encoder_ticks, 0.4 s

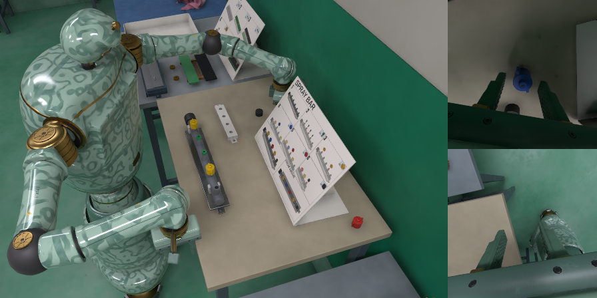R joints 105 70 -91 109 -125 113 -120, 460 -367 156, 0 0 -100, -85 -53 0, 52. L joints 92 40 -95 52 120 -95 42, 618 388 35, -1 0 -100, 2 -100 0, 52. Torso joints 278. Base. Camera 704 -784 1023, -19 67 -72, 97 24 -3
3244,2844,1011,3286,631,3339,679,52,3097,2503,972,2644,3408,968,2527,52,278,0,0,2048

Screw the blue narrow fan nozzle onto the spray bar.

3244,2843,1011,3286,631,3339,679,52,3074,2490,976,2621,3394,992,2512,52,278,0,0,2048
